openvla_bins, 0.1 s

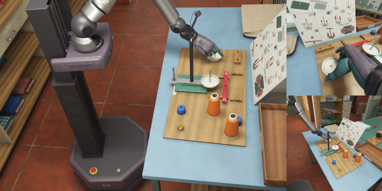R 355 -231 1713, 54 26 80, 61 53 -59, 69, tips 15 -10 124, 15 103 124, 6 43 74, -10 40 66, -21 39 59. Base. Camera 1186, -11 -68 -73

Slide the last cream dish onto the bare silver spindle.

129 130 132 128 128 128 182 128 128 128 128 128 128 128 128 128 128 128 128 128 128 128 128 128 128
